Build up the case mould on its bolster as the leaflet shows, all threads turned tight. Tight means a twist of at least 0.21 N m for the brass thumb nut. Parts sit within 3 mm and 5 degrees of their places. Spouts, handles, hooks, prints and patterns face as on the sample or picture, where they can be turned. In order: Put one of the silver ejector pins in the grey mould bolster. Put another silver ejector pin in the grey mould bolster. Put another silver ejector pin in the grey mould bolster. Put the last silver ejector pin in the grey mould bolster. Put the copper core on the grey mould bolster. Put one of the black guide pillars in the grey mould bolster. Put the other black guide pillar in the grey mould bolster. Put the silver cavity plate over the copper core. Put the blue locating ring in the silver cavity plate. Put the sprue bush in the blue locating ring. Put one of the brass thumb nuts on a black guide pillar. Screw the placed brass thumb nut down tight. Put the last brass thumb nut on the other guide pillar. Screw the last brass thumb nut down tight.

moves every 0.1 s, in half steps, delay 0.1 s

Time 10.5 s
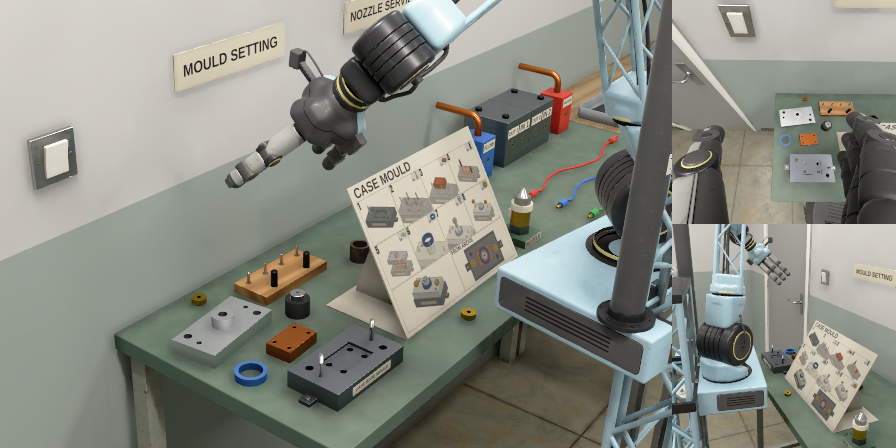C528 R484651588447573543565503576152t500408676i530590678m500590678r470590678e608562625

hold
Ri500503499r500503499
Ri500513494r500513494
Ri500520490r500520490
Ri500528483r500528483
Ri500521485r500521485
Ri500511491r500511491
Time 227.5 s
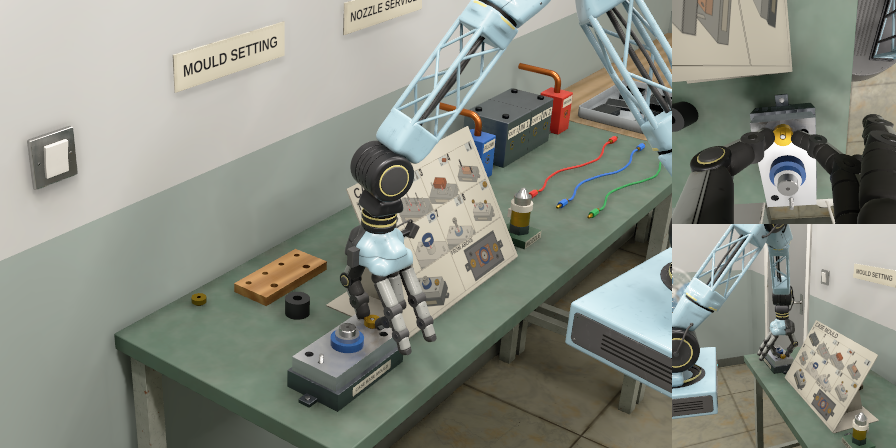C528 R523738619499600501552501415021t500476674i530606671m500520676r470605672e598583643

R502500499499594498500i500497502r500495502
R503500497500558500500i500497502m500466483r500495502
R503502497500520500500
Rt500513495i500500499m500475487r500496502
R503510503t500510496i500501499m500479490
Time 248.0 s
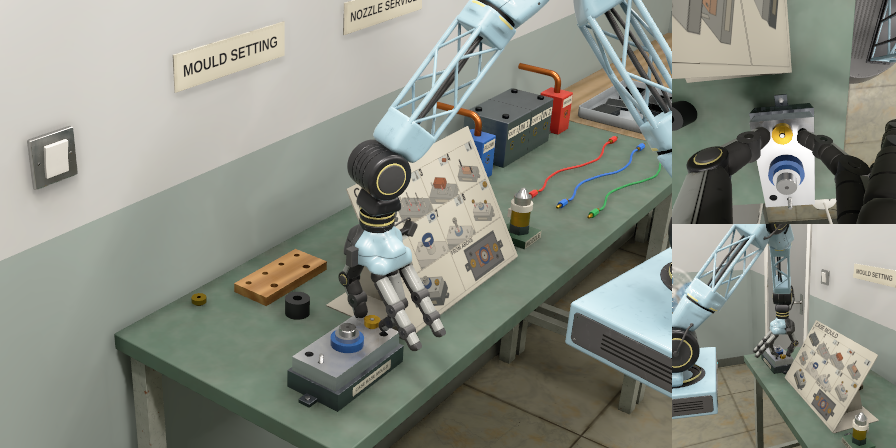C528 R523738619501600501580500440035t500470676i530625657m500528678r470625657e598587653

R500502503499408498500
R500504503500408500500
R500504503500412500500
R500502503500440500500
hold
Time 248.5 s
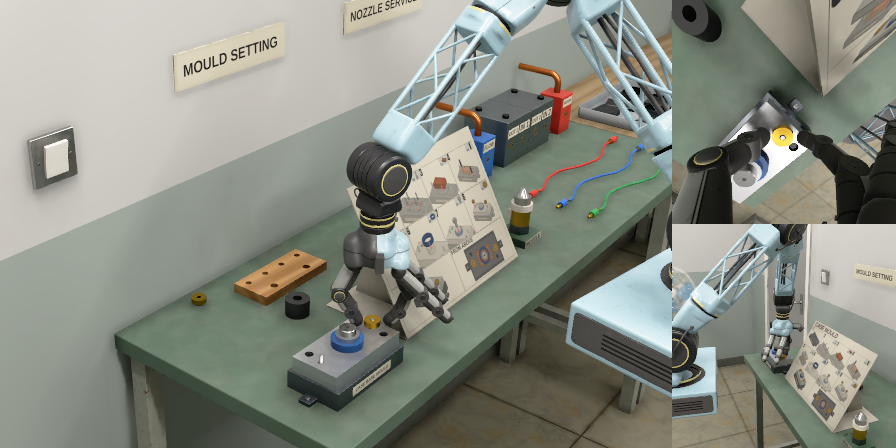C528 R523739620501600501598499519035t500470676i530625657m500528678r470625657e598595665

R502500499
hold
R500500500500500500500
hold
Rt500503500m500497500
R503502500t500506500m500495500
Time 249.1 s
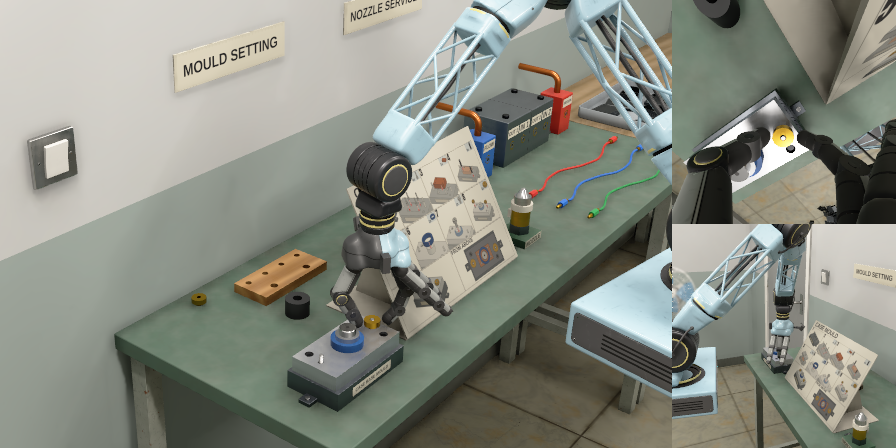C528 R522739620500600501597499524034t500470676i530625657m500527678r470625657e598595665

R503502500500502500500
Rt500506500m500495500
R500502500500504500500t500500499m500495500
R501502502500508500500m500495500
R503502500500516500500t500513495i500498502m500483493r500498501
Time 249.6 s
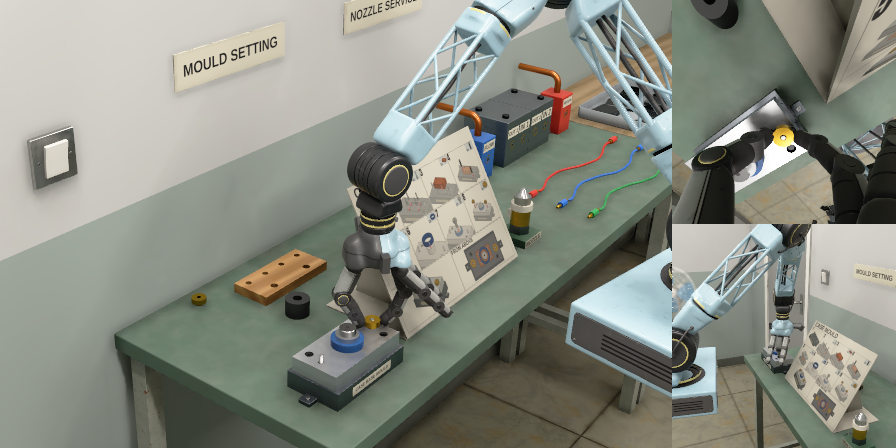C528 R523739620500600501598500520025t500473676i530625657m500521678r470625657e598594665

R502502499500532500500t500529488i500495504m500462480r500495504
R499502498500552500500t500542478i500492507m500447463r500492506
R502500499500570500500t500541478i500493506m500447463r500493506
R502500499500580500500i500492506r500495504
R503500497500584500500i500492506r500497502
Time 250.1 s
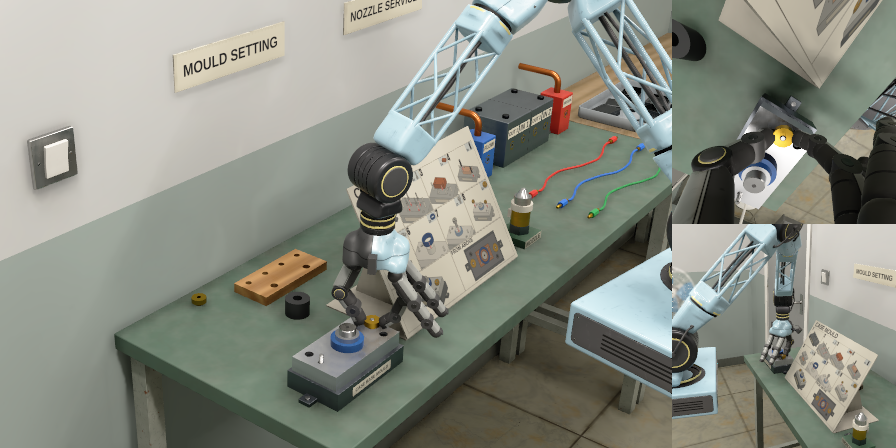C528 R523739620500600500595500469020t500476675i530616664m500519677r470612667e598590657

R502500496499578498500t500539479i500493505r500497502
R502500496499560498500i500492505r500497502
R503500497500544500500r500497502
R503500497502538499500i500495503r500497502
R502500496502536499500i500494503
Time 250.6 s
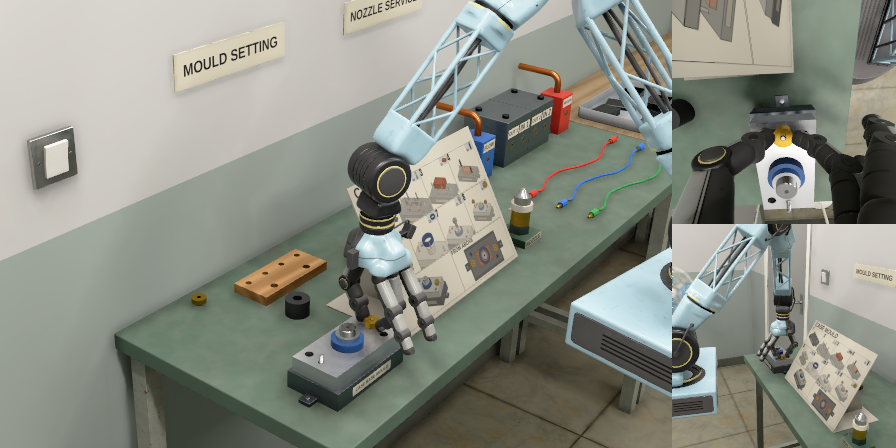C528 R523739619501600500565500424020t500476675i530606671m500519677r470608671e597586649

R502500496500536500500
R503500495500536500500
R503500495500538500500i500495502m500446462
R503500495500532500500
R503500495499518498500i500495502
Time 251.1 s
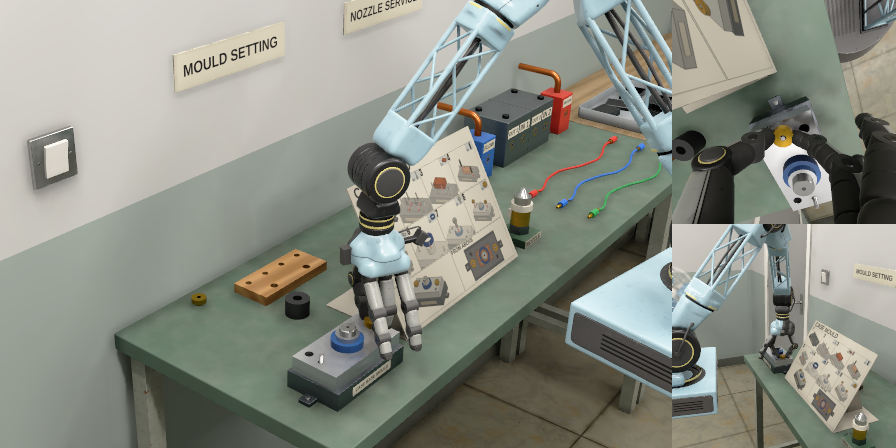C528 R522739619501600500538500407020t500476675i530598675m500519677r470607671e596584644

R500500500500500500500
hold
hold
hold
hold
R502500499500508500500
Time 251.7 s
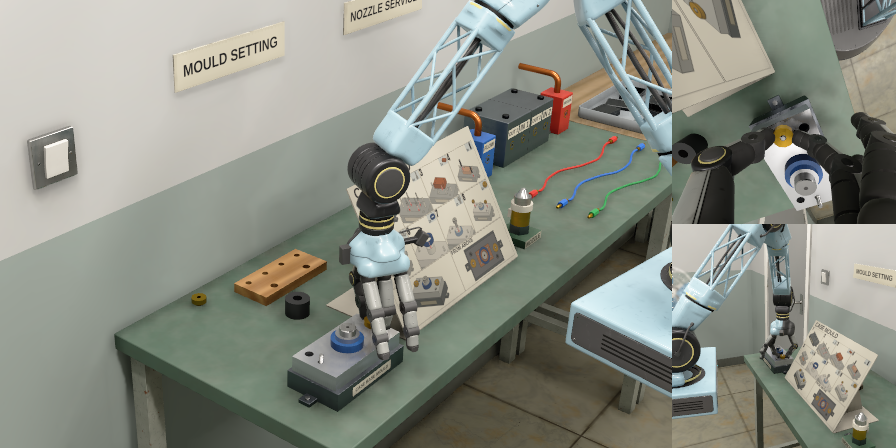C528 R522739619501600500539500408020t500476675i530595676m500520677r470607671e596584644

R502500499500512500500
R502500499500510500500
hold
hold
R502498499500492500500
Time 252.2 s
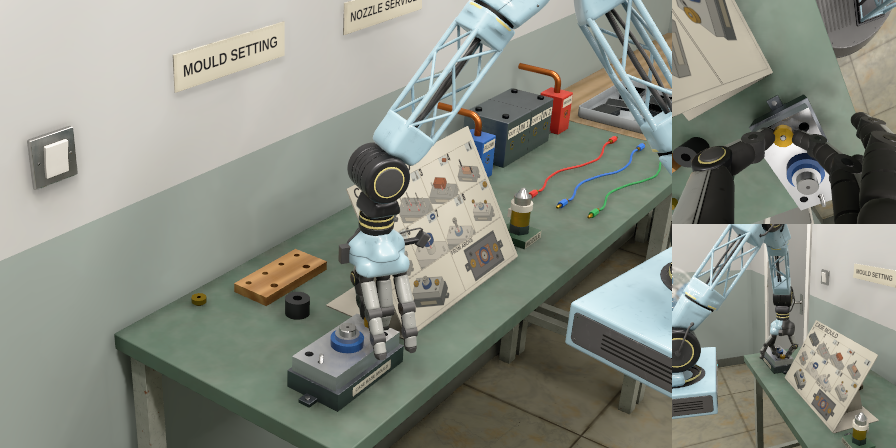C528 R522739619501600500535500406020t500476675i530595676m500520677r470607671e596584644

R502498499500480500500
R502498499500472500500
R502498499500468500500
R502498499500468500500
R502498499500472500500
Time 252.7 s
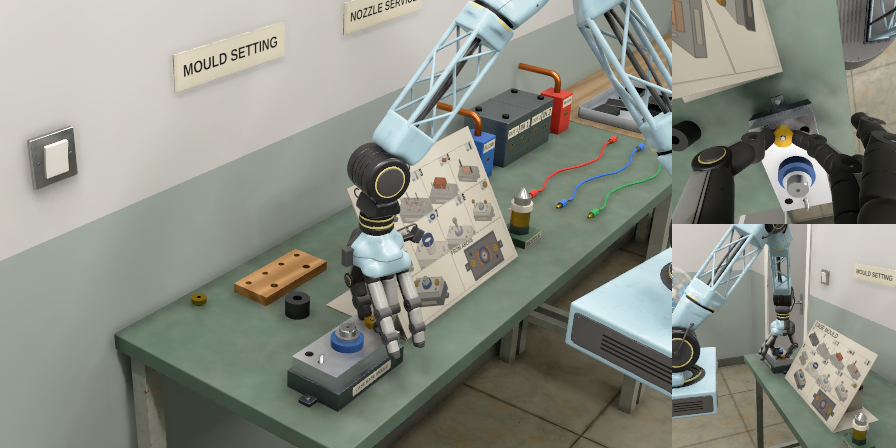C528 R523739619501600500557500418020t500476675i530595676m500519677r470607671e597586647

R502498499500482500500
hold
hold
R502498499501506502500
R502498499501512502500
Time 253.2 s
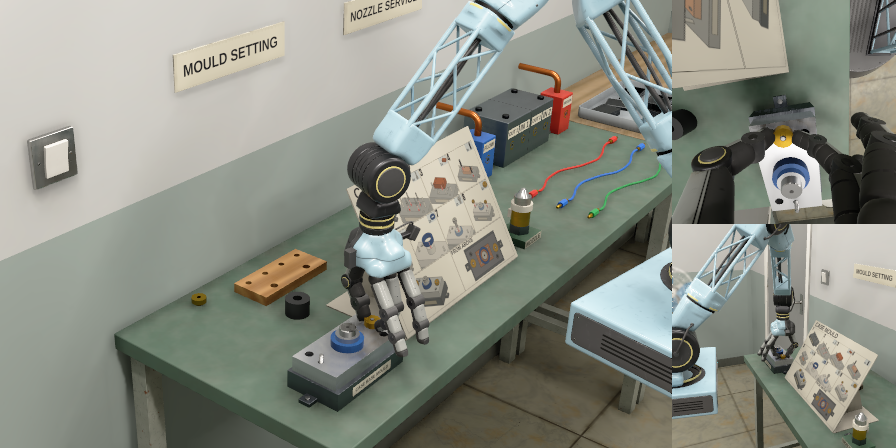C528 R523739619500600500561500421020t500476675i530595676m500519677r470607671e597586648

R502498499500508500500
hold
hold
R500498497500518500500
R499498498500538500500
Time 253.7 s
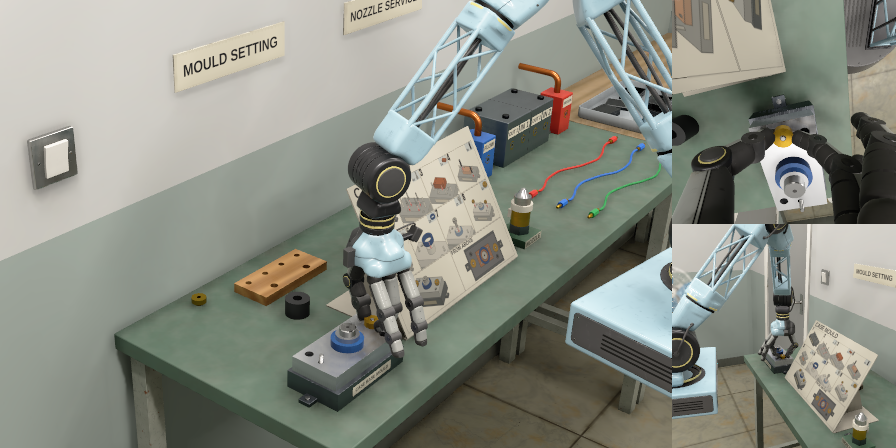C528 R523739619501600500554500416020t500476675i530595676m500519677r470607671e597585647

R500498497501546502500
R502498499501546502500
R500498500500536500500
R500498500500526500500
R502498499500520500500
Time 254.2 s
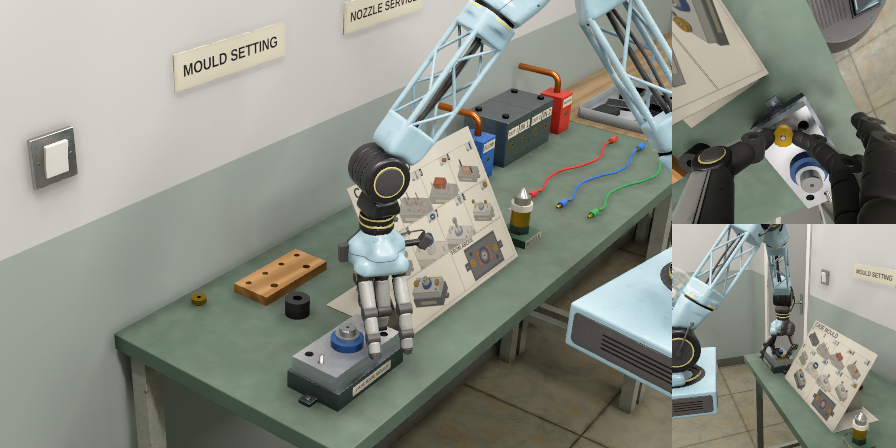C528 R522739619500600500523500403020t500476675i530595676m500520677r470607671e596584642

R502498499500518500500
R500500500500496500500
hold
hold
hold
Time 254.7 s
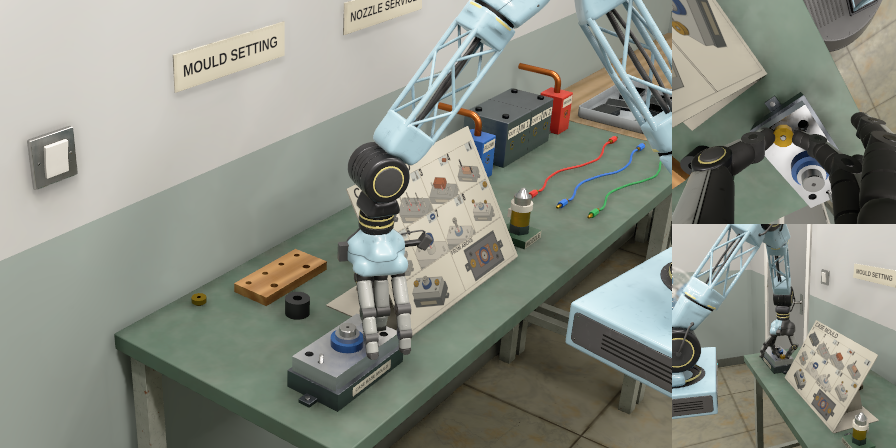C528 R522739619501600500524500403020t500476675i530595676m500520677r470607671e596584643

hold
Rt500527489m500461479
Rt500506498m500489497
Rt500499500m500499500
Rm500500499
R501500502t500500499m500500499
Rm500500499
Rt500497500m500502500
Rt500496500m500503500
hold
Rt500498500i500507497m500503500r500504497
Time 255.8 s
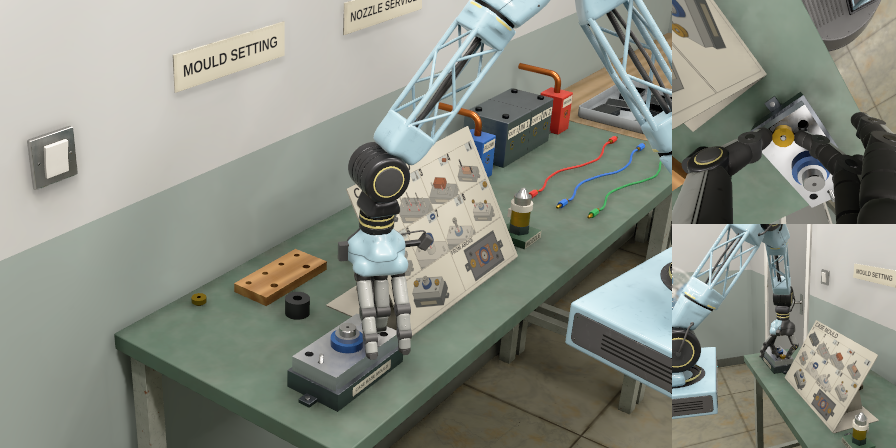C528 R522739619500600500522500403031t500470675i530595676m500525677r470607671e596584642

Ri500516492r500510493
R500498500500496500500t500501501i500517490m500502501r500513490
R500496500500490500500t500500501i500516489r500510492
R500496500500476500500i500514490
R501498502500458500500i500511491r500509492
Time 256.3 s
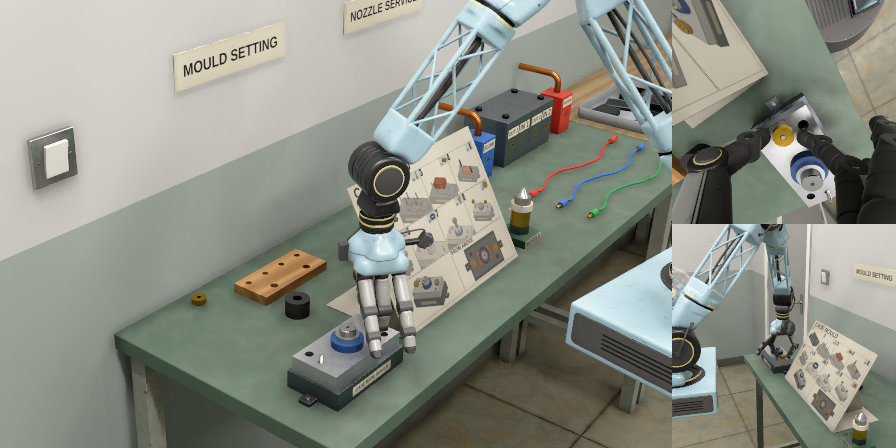C528 R522739619501600500531500405035t500470676i530617663m500528678r470616664e597584643

R501498502500430500500i500507494
R501500502500410500500r500507494
R501500504500404500500r500505496
R500502503500404500500r500504496
R500502503500404500500r500502498
